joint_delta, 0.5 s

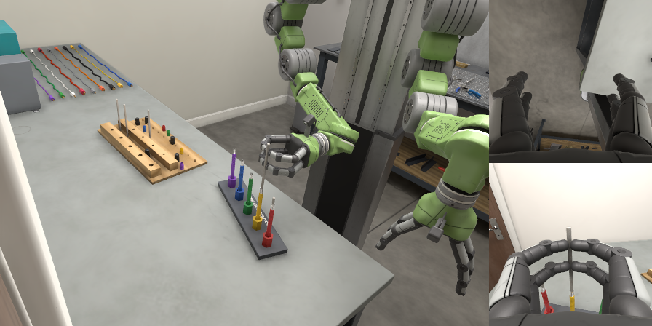R joints -61 -43 83 37 59 95 -14, 469 0 232, 95 -30 0, -30 -95 0, 1, tips 19 -9 130, 18 8 130, -18 8 130, -18 -9 131. L joints 26 -17 76 53 122 145 -174, 452 377 176, 0 0 -100, 0 -100 0, 126, tips 18 74 147, 18 -74 147, -18 -74 147, -18 74 147. Torso joints 832. Base. Camera 1054 394 670, -67 -51 -54, -65 76 8

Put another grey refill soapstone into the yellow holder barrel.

R501508490494499499508499t500504498i500491494m500491494r500510494 B500500500
